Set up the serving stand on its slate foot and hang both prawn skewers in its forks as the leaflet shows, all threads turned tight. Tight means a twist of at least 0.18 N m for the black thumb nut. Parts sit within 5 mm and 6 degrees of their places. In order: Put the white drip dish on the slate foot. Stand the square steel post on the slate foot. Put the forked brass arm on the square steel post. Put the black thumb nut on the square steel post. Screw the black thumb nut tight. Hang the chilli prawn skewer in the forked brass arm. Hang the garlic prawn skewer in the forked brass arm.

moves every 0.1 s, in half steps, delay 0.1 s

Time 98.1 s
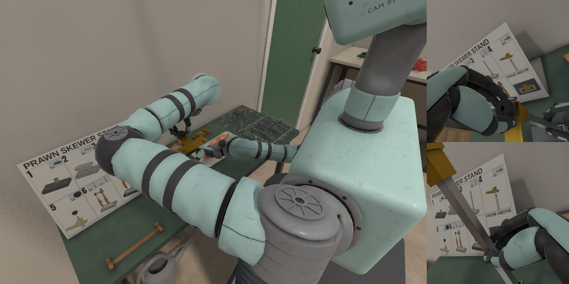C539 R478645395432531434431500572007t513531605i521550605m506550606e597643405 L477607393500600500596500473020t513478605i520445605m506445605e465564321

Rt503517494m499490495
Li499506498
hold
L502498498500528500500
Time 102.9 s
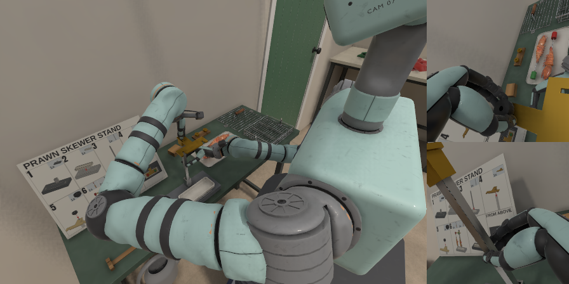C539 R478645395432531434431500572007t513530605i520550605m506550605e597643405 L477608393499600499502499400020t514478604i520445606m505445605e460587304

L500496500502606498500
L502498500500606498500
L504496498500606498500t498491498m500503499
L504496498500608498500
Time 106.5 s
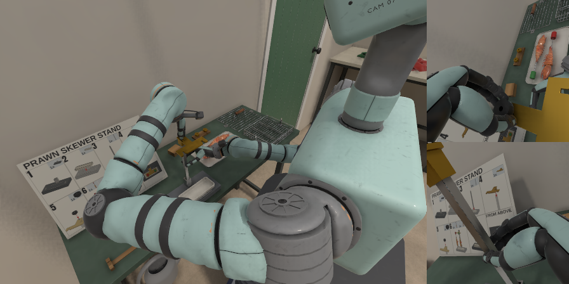C539 R478644395432531434431500572007t513530605i520550605m506550605e597643405 L477608393500600499502499400020t513478605i520446606m505445605e459586303

L502496500502606498500
L502496500500606498500e519496552
L502496500500606498500
L504496500500606498500
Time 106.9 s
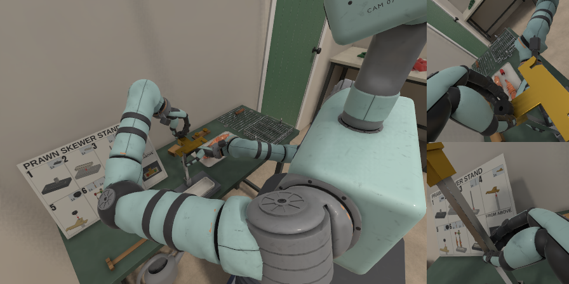C539 R478644395432531434431500572007t513530605i520550605m506550605e597643405 L477608393500600499429499430020t513478605i520446606m505445605e462588309

L504496500500606500500
L504496498500596500500t500494499i499504499m500503499
L504494498500558500500t500498500i500501500m500501500
L506496495500508500500t500501500i500499500m500499500
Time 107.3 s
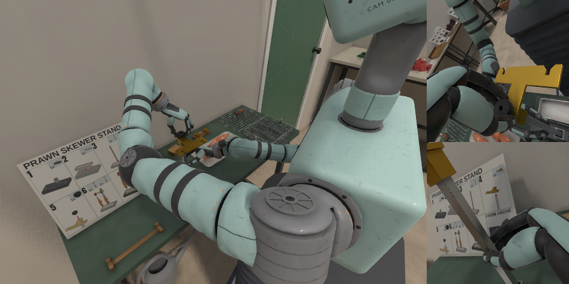C539 R478645395431531434431500572007t513531605i520550605m506550605e597643405 L477608394501600500400501495020t513478605i520446606m505445605e469580326

Ri499493497 L503496494500454502500t500501500i500499500m500498500
L499496494500412502500t500502500i500498500m500498500
L499496494500396500500t500502500i500497500m500498500e468546425
L500498496500394500500t500505500i500492500m500495500
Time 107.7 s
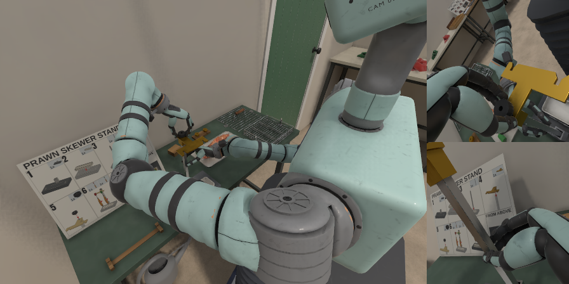C539 R478645395432531434430500572007t513531605i520550605m506550605e597643405 L477608393499600499411499454024t513480605i520444606m505443606e465583319

L502498498502394500500i500494500
R502496500 L504496500502394500500t500502500e482508444
L504496500502394500500
L504498498502394500500e490482483
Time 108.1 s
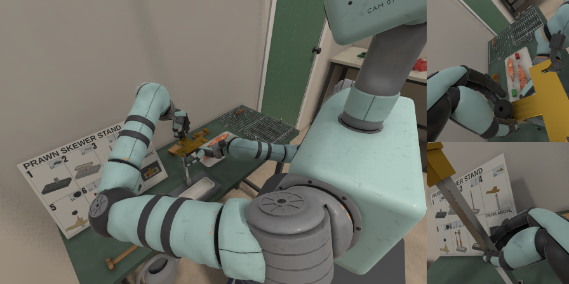C539 R478645394432531434430500572007t513530605i521550605m506550605e597643405 L477608393499600499463498407033t513484605i520438606m505438606e460588305

L502496498502396500500
L502496500500396500500
L502498500500394500500
L504496500500394500500t500495500i500505500m500504500e516440563
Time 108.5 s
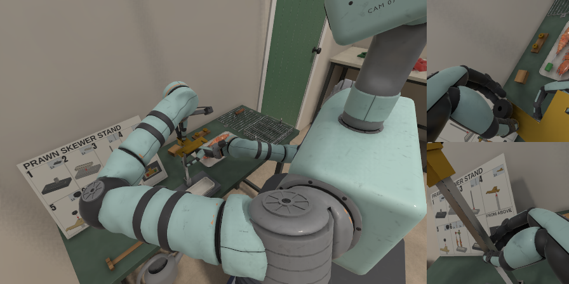C539 R478645394432531434430500572007t513530605i521550605m506550605e597643405 L477608393501600499551499414033t513483605i520438606m506438606e459580305

L504496500500394502500t500493500i500507500m500506500
L502496500498404502500i500507500
L502494498498444502500t500494500i500507500m500506500
L502494498500482502500t500500499i500507499m500500499
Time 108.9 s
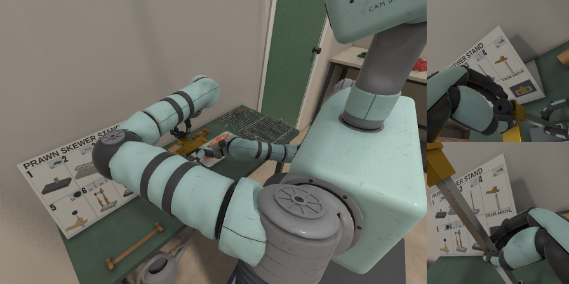C539 R478645395432531434430500572007t513530605i521550605m506550605e597643405 L477608394500600500595500470022t513478605i520444606m506442606e464565319

Lt500497499i499503499m500502499
Lt501492497i499504498m500503498
L502496496t501490498m500504499
Lt501493499i499503499m500503499
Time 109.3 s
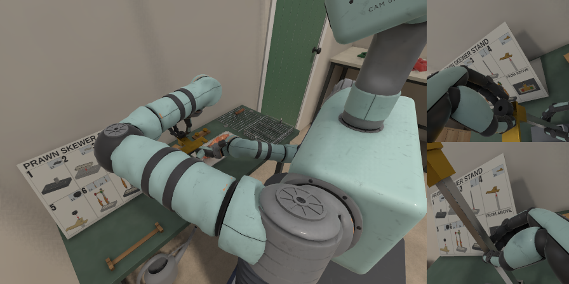C539 R478645394432531434430500572007t513530605i521550605m506550605e597643405 L477608393500600500596500474020t513478604i521445606m506444605e465563321

Ri499494498 L504496498498528498500
L504496498498572498500i499504499
L502498496500598498500
L499498494502606500500t500493498i499505499m500504499
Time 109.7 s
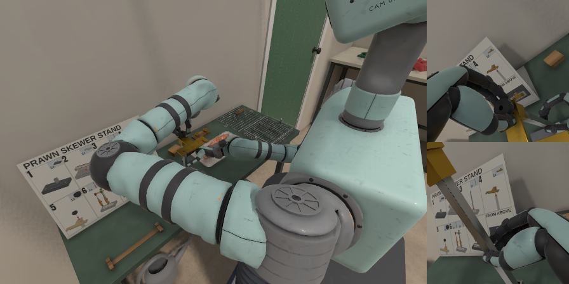C539 R478645395432531434430500572007t513530605i521550605m506550605e597643405 L478608394501600498581498441020t514477605i520445606m506444605e462569316

L499496494502606500500t500492498i499506499e490576443
L500496496502606498500
L502498500502606498500t499492498
L502496500502606500500
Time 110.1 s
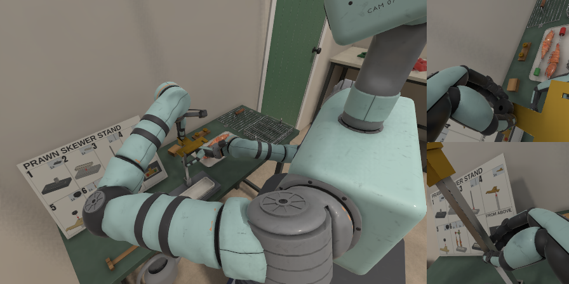C539 R478645394432531434431500572007t513530605i521550605m506550605e597643405 L477608393500600498522498402020t514477605i520445606m506444605e459585304

L502496498502606498500
L502496498500606498500e516506541
L502496500500606500500
L502496500500604500500
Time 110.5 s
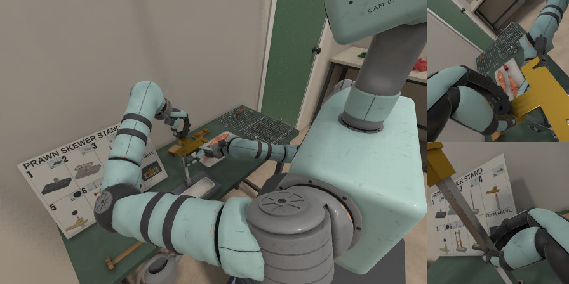C539 R478645394432531434431500572007t513530605i521550605m506550605e597643405 L477608393500600499436499423020t513477605i520445606m506444605e461588307

L504496500500606500500
L504496500500606500500t500492498i499504498
L504496498500578502500t500496499i500502499m500502499
L504496498500532502500t500499500i500499500m500499500
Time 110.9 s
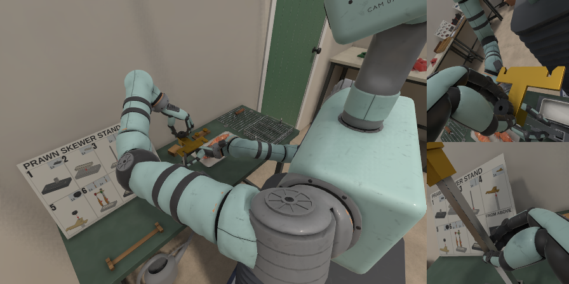C539 R478645395432531434431500572007t513530605i521550605m506550605e597643405 L477608393501600500400501491020t513478605i520446606m506444605e468580324

L502496496498480502500t500501500
L499496494498430502500t500501500i500498500m500498500
L499498494498402502500t500502500i500497500m500498500e466548425
L499498494500394502500t500503500i500496500m500496500
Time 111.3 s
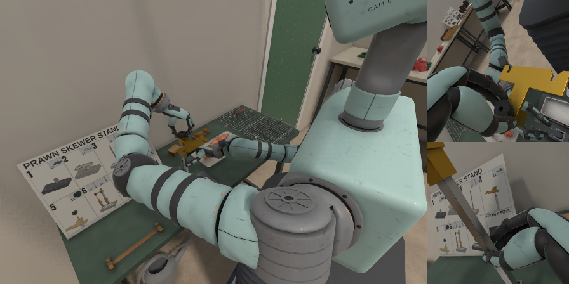C539 R478645395432531434430500572007t513530605i521550605m506550605e597643405 L478608394500600499404500473023t513479605i520444606m506443605e466581321

L500498496500392502500t500505500i500493500m500495500
L502498498500394500500i500495500e480510438
L504498500502394500500t500502500m500498500
L504496500502394502500e489486473
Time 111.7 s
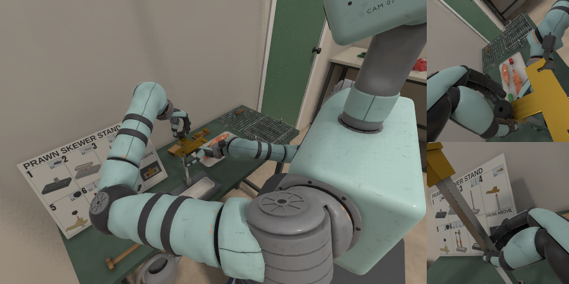C539 R478645394432531434430500572007t513530605i521550605m506550605e597643405 L477608393500600498454498411033t513484605i520438606m506438605e461587306

L504498498500396502500
L502498498500396500500i500501500
L502496498500394500500
L504496500500394502500t500498500i500502500m500501500e512446557
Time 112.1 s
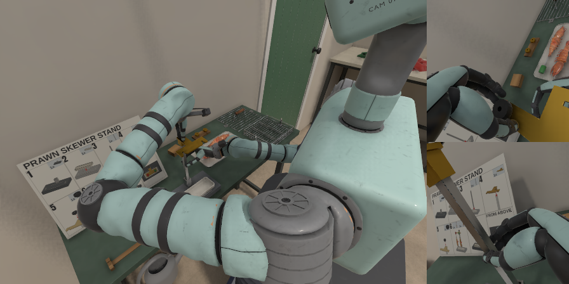C539 R478645394432531434430500572007t513530605i521550605m506550605e597643405 L477608393501600499542498409034t513484605i520438606m506438605e459581304

L502496500500394502500t500494500i500507500m500505500
Ri498494499m498490495 L502496500498394502500
L502494498498422502500t500494500i500507500m500505500
L502494498498466502500t500495500i500507500m499500500
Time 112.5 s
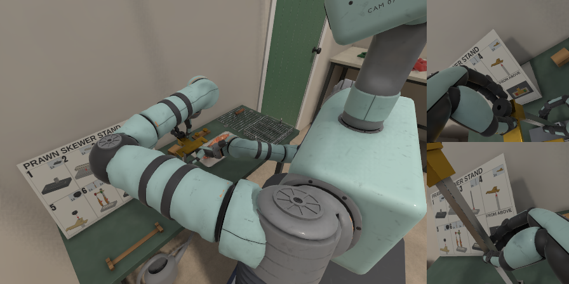C539 R478644394432531434430500572007t513530605i520550605m505550605e597643405 L477608393501600500594499466024t513479605i520443606m506441606e463566318

Rt504518493i499494498m500491496 L500496496498492502500t500495500i499502500m500499500
Lt500499499i499504499m500502499
L502496496t500495498i499505498m500505499
Lt501492498i499507498m500506499
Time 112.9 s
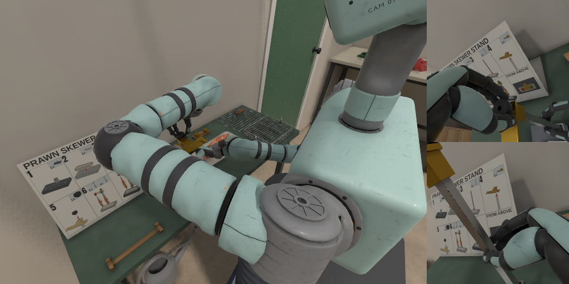C539 R478644394432531434430500572007t513530605i520550605m505550605e597643405 L477608393500600499596500474021t513477605i521445606m505441605e465561321

L504496500500510500500t501492498
L504498498500550498500m500504499
L504498496500588498500
L499498494502604498500
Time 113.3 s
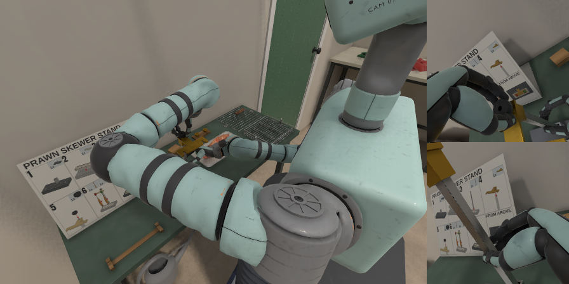C539 R478645395432531434430500572007t513530605i520550605m505550605e597643405 L478608394501600498586498449019t514476604i521446606m505443606e463566318

L499498494502606498500t499493498
L500496496502608500500e493566446
L500496498502608500500
L502498500502606498500
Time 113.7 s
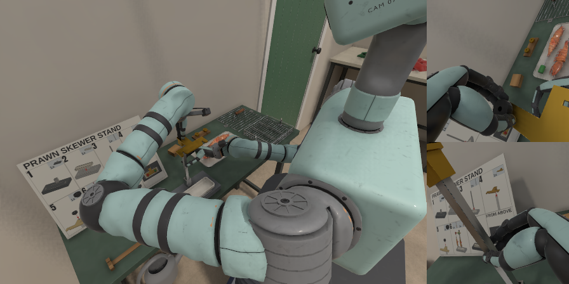C539 R478644394432531434431500572007t513530605i520550605m505550605e597643405 L477608393500600498522498402019t513477604i521446606m505443605e459582305

L502498500502606498500
L502496500502606498500e515520531
L502496500502606498500
Rt502518493 L502496500502606498500
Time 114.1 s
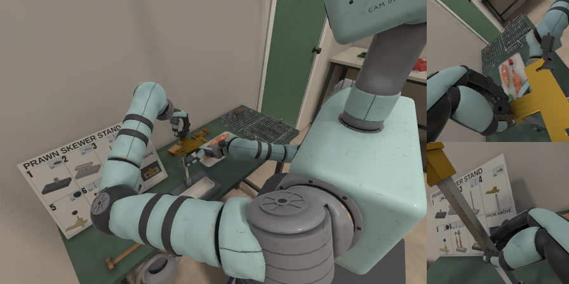C539 R478645395431531434431500572007t513530605i520550605m505550605e597643405 L477608393500600498444499417019t513477604i520447606m505444605e461587306

L502496500500606498500
L504496498500606500500
L504496498502596500500t500494499i499503499m500502499
L500496498500556500500t500498500i500501500m500501500
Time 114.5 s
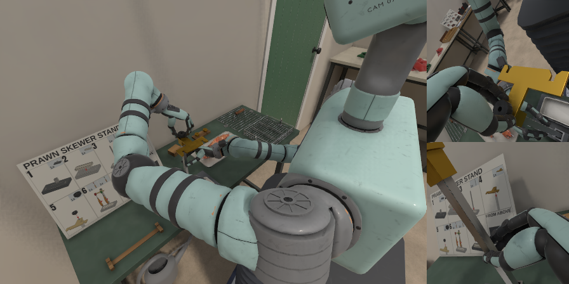C539 R478644395431531434431500572007t513530605i520550605m505550605e597643405 L477608393501600500401501483019t513477604i520447606m505444605e466581321

L498496496500508502500t500501500i500499500m500499500
L499496492500452502500t500501500i500499500m500498500
L499498492498410502500t500502500i500498500m500498500
L497498494500396502500t500503500i500497500m500497500e470548423
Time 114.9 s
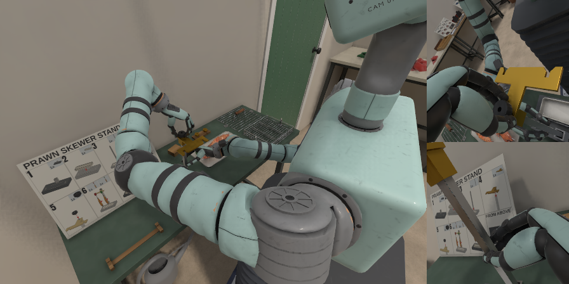C539 R478644395432531434431500572007t513531605i520550605m505550606e597643405 L477608393500600500404500473022t513479605i520445606m505442606e467580323

L500496496500394500500t500506500i500492500m500495500
L502496498502394498500t500505500m500497500
L504498500502394500500t500502500
L504498500500394500500e486490461
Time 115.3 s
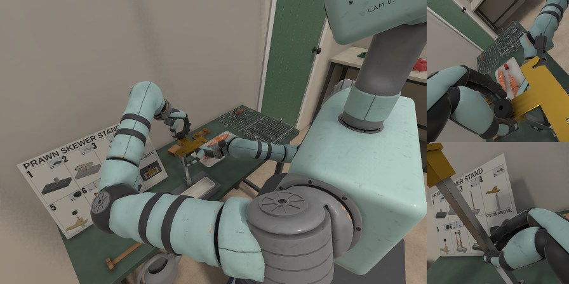C539 R478644394432531434430500572007t513531605i520550605m505550606e597643405 L477608393500600499453499412033t513484605i521438606m505438606e461587307

L502498498502394500500i500500499
L502496498502394500500
L502496500500394500500e501460532
L504496502500394500500
